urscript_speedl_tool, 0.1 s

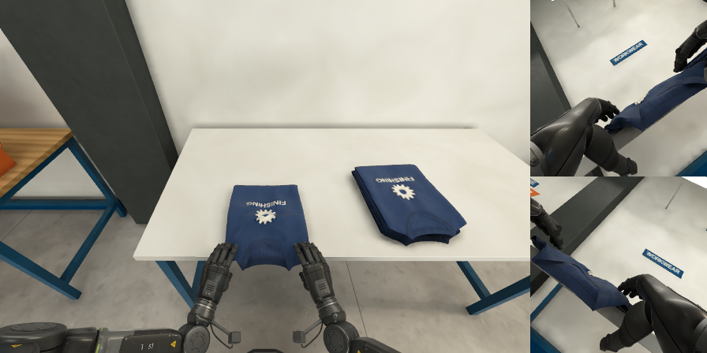R 112 680 326, -24 54 81, -16 -84 52, 88, tips 15 -5 124, 21 99 126, 4 98 125, -12 99 122, -28 99 105. L -108 681 324, 22 54 81, -15 84 -53, 88, tips 15 5 124, 21 -98 125, 4 -98 125, -13 -99 122, -28 -99 105. Base. Head 0 43. Camera 678, 0 68 73, 100 0 0

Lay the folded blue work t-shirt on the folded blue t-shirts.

speedl(in_tool([-0.005, 0.013, 0.026, 0.00, 0.00, 0.00]), a=5) # right
rq_move(22) # right
set_thumb([0.000, 0.000, 0.000]) # right
set_index([0.000, 0.000, 0.000]) # right
set_middle([0.000, 0.000, 0.000]) # right
set_ring([0.000, 0.000, 0.000]) # right
set_little([0.000, 0.000, 0.000]) # right
speedl(in_tool([-0.002, -0.011, 0.022, 0.00, 0.00, 0.00]), a=5) # left
rq_move(22) # left
set_thumb([0.000, 0.000, 0.000]) # left
set_index([0.000, 0.000, 0.000]) # left
set_middle([0.000, 0.000, 0.000]) # left
set_ring([0.000, 0.000, 0.000]) # left
set_little([0.000, 0.000, 0.000]) # left
set_base([0.000, 0.000, 0.00])
set_head([0.00, 0.00])
